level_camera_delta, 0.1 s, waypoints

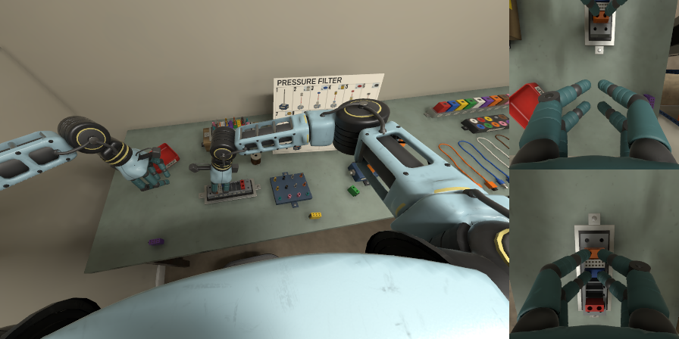R -128 548 273, -23 97 -4, -18 0 98, 9, tips 19 -12 131, 19 13 131, -19 12 130, -19 -12 131. L -299 476 258, 25 97 5, 17 0 -98, 9, tips 19 13 131, 19 -12 131, -19 -13 131, -19 13 131. Base. Head -11 58. Camera 617, 0 85 53, 100 0 0

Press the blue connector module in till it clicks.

R501496500500500502505t500495500i500506500m500510502r500491503 L499500501500500500501t500500500i500500500m500500500r500500500 B500500500
